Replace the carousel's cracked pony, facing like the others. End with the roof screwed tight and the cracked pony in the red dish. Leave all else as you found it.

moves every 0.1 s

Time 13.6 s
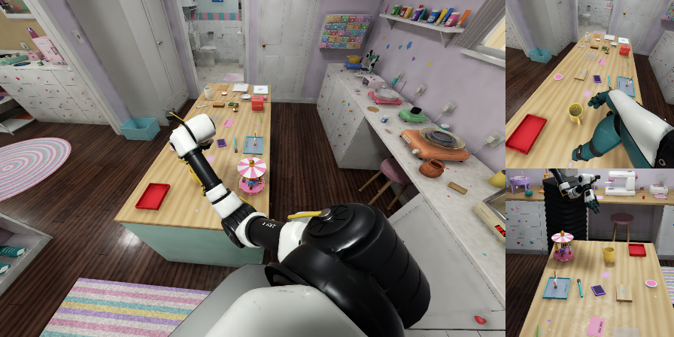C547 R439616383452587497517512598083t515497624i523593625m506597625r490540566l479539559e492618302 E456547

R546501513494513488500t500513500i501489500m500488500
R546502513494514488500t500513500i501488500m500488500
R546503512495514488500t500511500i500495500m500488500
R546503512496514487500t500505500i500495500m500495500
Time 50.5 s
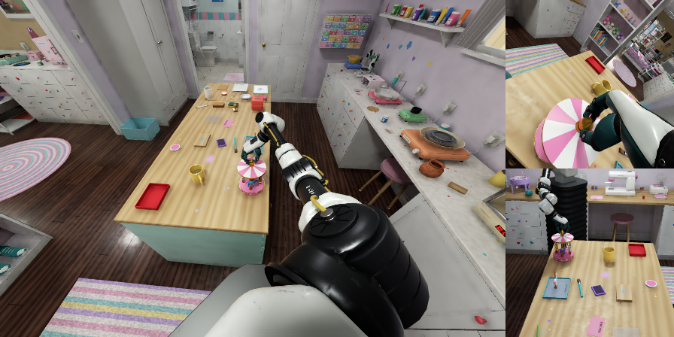C547 R498651403500600500401500485020t515527624i524562625m506561625r490542556l478542551e535599332 E456547

R500500499500499499500t499510497i499495498m500495498r500501500
R500500499
R500500499500500500500i499495499
hold
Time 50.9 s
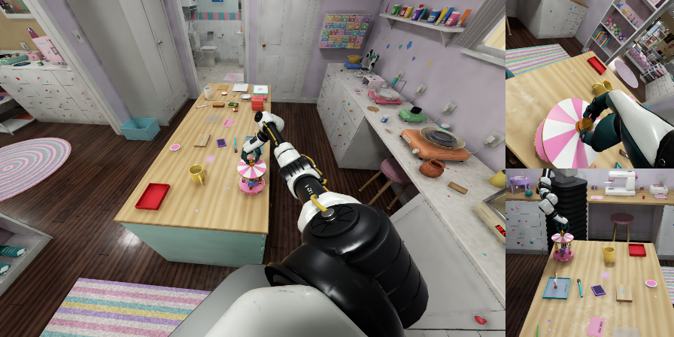C547 R498651403501600500401501484020t515526624i524562625m506561625r490543556l478542551e535599332 E456547

hold
R500500499500502500500t499508499i499496499m500496499
R500500499500503500500t500503500i500499500m500499500
R500500499500505500500t500499500i500501500m500501500
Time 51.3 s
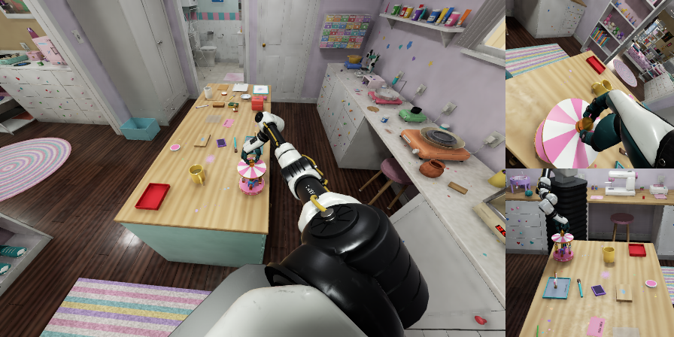C547 R498651403500600500401500486021t515526624i524562625m506562625r490543556l478542551e535599332 E456547

R500500499500510500500t500497500i500503500m500503500
R500501499500523499500t500496499i500504499m500504499
R501501499500536499500
R500501498501543500500t500501500i500502500m500502500
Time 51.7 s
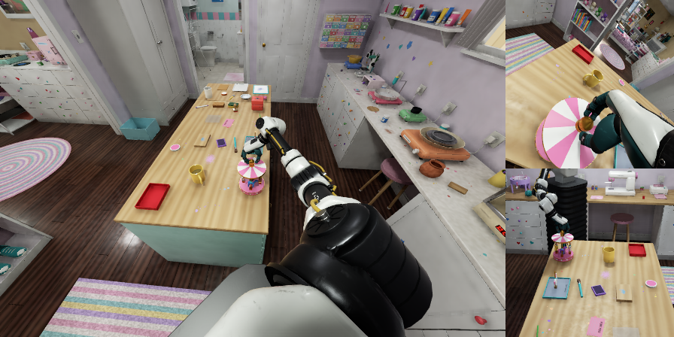C547 R498652403502600499401502517029t515522624i524566625m506566625r490543556l478542551e545605326 E456547

R499500498501545501500t500501500i500503500m500504500r500499502l500499501
R498500499500545501500i500503500
R499500499500546501500m500503500r500500503l500500503
R499501499500547500500t500500501r500500504l500499503
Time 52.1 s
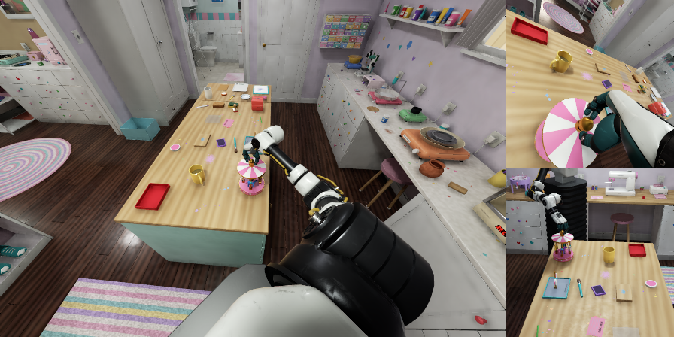C547 R498651403500600499425501566031t515523624i524569625m506569625r490542558l478541552e553612317 E456547

R499502499500550500500r500499504
R499501500500553499500r500500503l501498504
R500501500500556499500r500500502
R500501499500557499500r500500502l501499503
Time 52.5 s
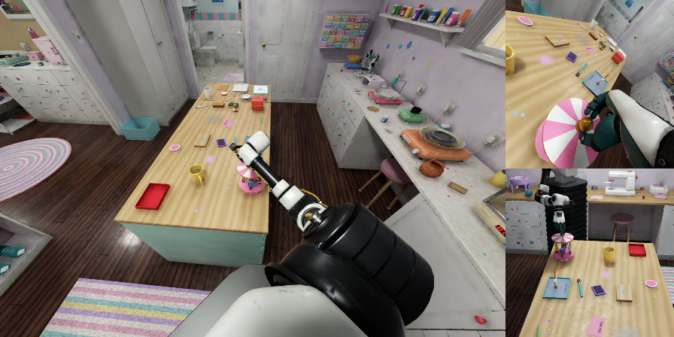C547 R498651403499600499497500600032t515523625i524570625m506570625r490542563l478539557e539621311 E456547

R499501498500557499500
R499501498499557499500r500500501l500500502
R499501499499557499500r500499501
R499501499499556499500t500502500r500498502
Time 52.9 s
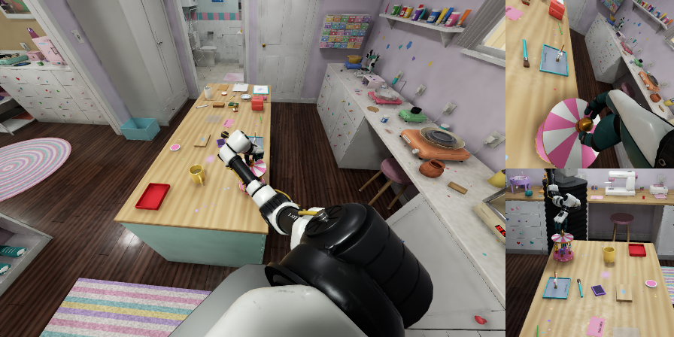C547 R498651403498600500570501571032t515523625i524570625m506570625r490541564l478539560e517619314 E456547

R498500498499552499500t500506500i500497501m500496501
R498500497499544499500
R499500498499538499500t500503500i500495500m500495500
R500500498499528499500t501500500i500493500m500494500
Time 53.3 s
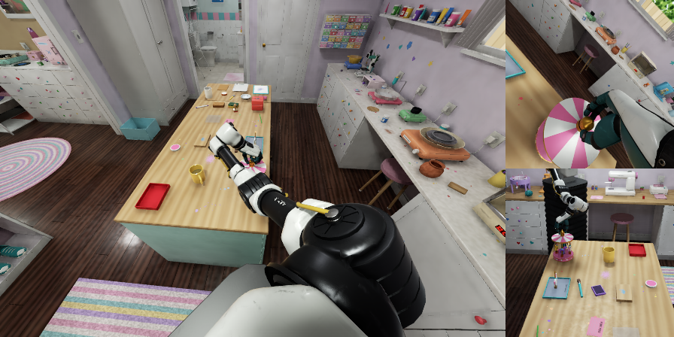C547 R498652403499600501599501514025t514527625i524567626m506566626r490540566l478539560e501604323 E456547

Ri500494500m500494500
R500500498500502500500i500494500m500500499
R500500498500497500500t500506499i499498499m500498499
R499500498500490500500t501513497i499496498m500495498r500501498l501501498
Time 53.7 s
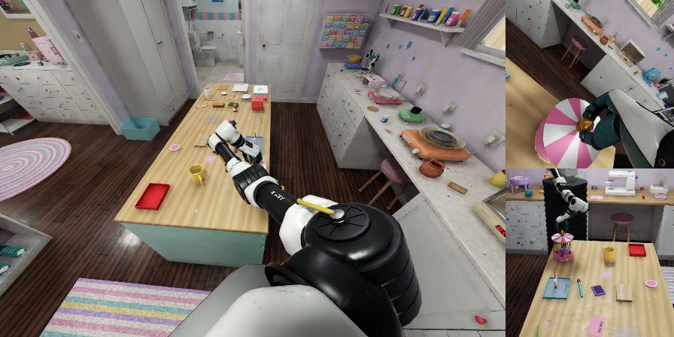C547 R498651403500600500600500504022t515526625i524562626m506564625r490540566l478539560e499600325 E456547

R499500499500477500500t501516496i499495498m500493498r500500497
R500500499500466500500t500514496i499493498r500500497l501500497
R501500499500457500500t500512497m500493497r500500497l501500497
R500500499500450500500r500500497
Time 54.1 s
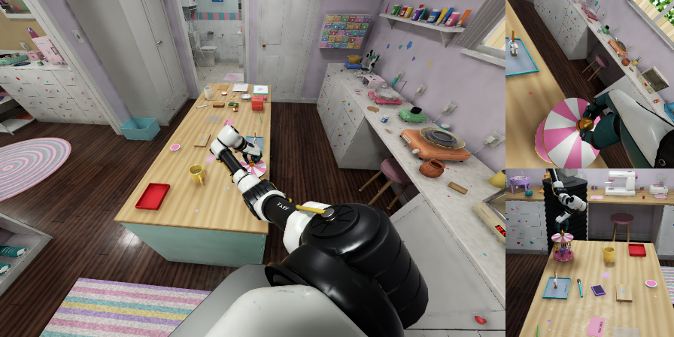C547 R498651403500600500589500546020t516528625i524562626m506563625r490540563l479539557e508613318 E456547

R500500499500446500500t500514496r500500497l500500498
R500500499500443500500t500516495i498493497m500493497r500500497l500500498
R500500499500442501500t500517495i498492498m500492497l500500498
R500500499500442501500t500518495r500501497l500501498
